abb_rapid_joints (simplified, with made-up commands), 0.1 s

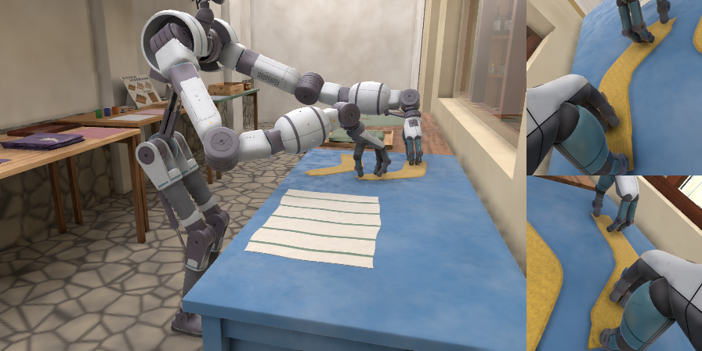R joints 55 30 -36 94 40 -68 5, 777 -130 841, 1 0 -100, 87 50 0, 46, tips 21 25 153, 30 91 154, 6 91 155. L joints 83 9 -37 32 71 -73 -79, 940 97 841, 9 1 -100, -16 99 -1, 46, tips 22 -24 153, 30 -90 154, 6 -91 154. Torso joints 497. Base. Camera 801 -1694 1272, -26 93 -28, 97 26 -2
T_ROB_R: MoveAbsJ [55.1,29.7,-36.0,94.1,40.5,-68.3,4.5], v10, fine, tool0;
T_ROB_R: g_MoveTo 45.8;
T_ROB_R: Set_thumb [21.4,24.9,153.1];
T_ROB_R: Set_index [29.6,91.2,154.5];
T_ROB_R: Set_middle [5.9,91.0,154.6];
T_ROB_L: MoveAbsJ [82.9,9.4,-36.5,31.9,71.3,-72.7,-78.5], v10, fine, tool0;
T_ROB_L: g_MoveTo 45.8;
T_ROB_L: Set_thumb [21.6,-24.5,153.2];
T_ROB_L: Set_index [30.0,-90.5,154.2];
T_ROB_L: Set_middle [6.0,-90.9,154.3];
Set_torso [497.0];
Set_base [0.0,0.0,0.0];

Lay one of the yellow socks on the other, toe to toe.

T_ROB_R: MoveAbsJ [55.4,29.4,-36.3,93.2,40.5,-68.3,4.2], v50, fine, tool0;
T_ROB_R: g_MoveTo 37.6;
T_ROB_R: Set_thumb [21.4,28.8,153.1];
T_ROB_R: Set_index [29.6,87.3,154.5];
T_ROB_R: Set_middle [5.9,86.3,154.6];
T_ROB_L: MoveAbsJ [82.2,9.6,-36.5,33.2,71.0,-71.9,-77.8], v60, fine, tool0;
T_ROB_L: g_MoveTo 36.7;
T_ROB_L: Set_thumb [21.6,-29.4,153.2];
T_ROB_L: Set_index [30.0,-86.5,154.2];
T_ROB_L: Set_middle [6.0,-86.1,154.3];
Set_base [0.1,0.0,0.0];
